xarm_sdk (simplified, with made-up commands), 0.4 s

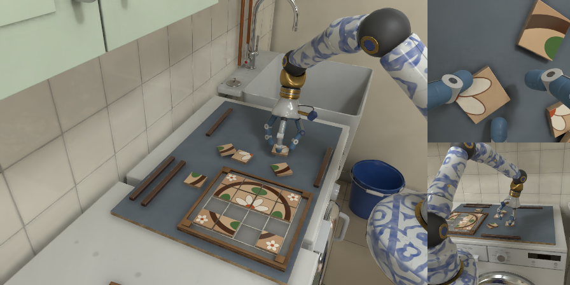R 515 -143 46, -4 30 -95, 80 58 15, 58, tips 0 -37 147, 32 18 147, -32 19 147. Base. Camera 307 768 651, 36 -75 -55, -90 -44 2
arm.set_servo_cartesian([515.3, -142.7, 45.8, 171.1, -15.2, 128.1])
arm.set_gripper_position(345)
arm.move_thumb(0.0, -36.8, 146.9)
arm.move_index(32.0, 18.2, 146.9)
arm.move_middle(-31.9, 18.8, 146.6)
base.move(0.0, 0.0, 0.0)

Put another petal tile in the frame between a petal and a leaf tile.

arm.set_servo_cartesian([515.7, -141.7, 36.9, 171.1, -15.2, 128.1])
arm.set_gripper_position(262)
arm.move_thumb(0.0, -30.8, 146.9)
arm.move_index(26.5, 15.8, 146.9)
arm.move_middle(-27.4, 15.8, 146.6)
